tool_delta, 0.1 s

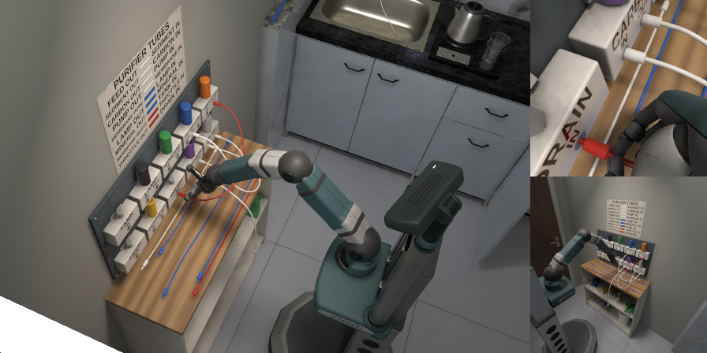R -198 1627 1087, -67 67 -31, 25 60 76, 0, tips 18 37 106, 19 53 108, 7 45 63. Base. Camera 2517, 5 80 60, 100 -6 0

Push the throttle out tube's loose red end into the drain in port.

R509500505500500500500t502516490i503485490m500500500 B500500500
